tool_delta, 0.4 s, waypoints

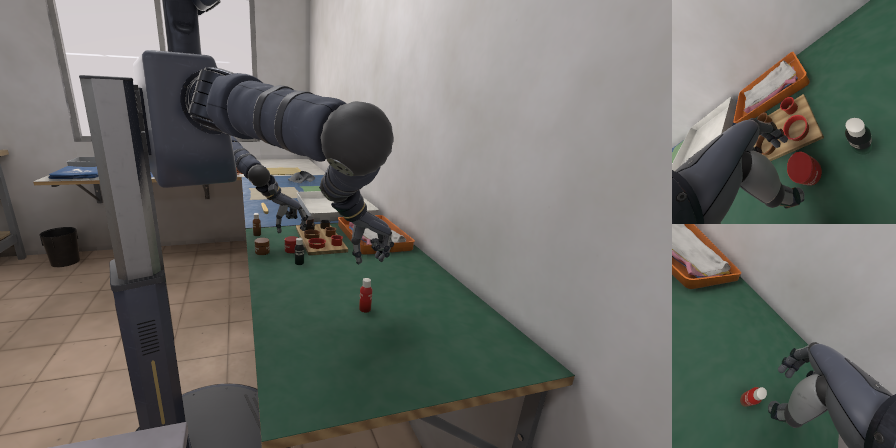R 95 366 815, 0 100 0, 90 0 43, 44, tips 15 18 124, 23 76 125, 6 77 126, -10 40 66, -21 39 60. L -149 433 1198, 1 100 0, -91 0 -42, 71, tips 15 -3 124, 24 -90 125, 6 -90 125, -10 -40 66, -21 -39 59. Base. Camera 522, 1 33 95, 100 -3 0

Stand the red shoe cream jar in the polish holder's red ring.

R500500500500500500501t500499500i500500500m500500499r500500500l500500500 L501499549500500500501t500500500i500501500m500501500r500500499l501500499
